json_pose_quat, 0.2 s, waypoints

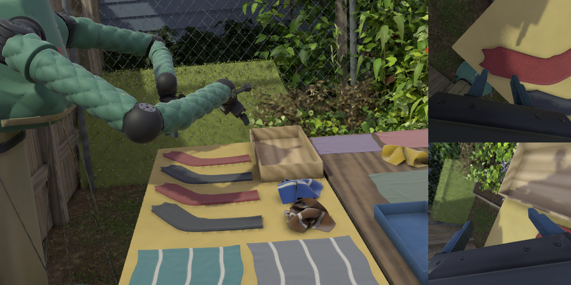R 774 147 172, 19 79 -59, 62 -56 -55, 110. L 504 193 94, 0 0 -100, 65 -76 0, 46. Base. Camera 821 -2072 679, -6 96 -27, 100 4 -8
{"right": {"position": [0.774, 0.147, 0.172], "rotation": [0.391, -0.854, -0.258, -0.227], "gripper": 0.110}, "left": {"position": [0.504, 0.193, 0.094], "rotation": [0.001, 0.937, 0.349, -0.001], "gripper": 0.046}, "base": [0.000, 0.000, 0.000]}

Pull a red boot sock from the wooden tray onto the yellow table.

{"right": {"position": [0.772, 0.141, 0.155], "rotation": [0.311, -0.853, -0.363, -0.210]}, "left": {"position": [0.503, 0.193, 0.094]}}
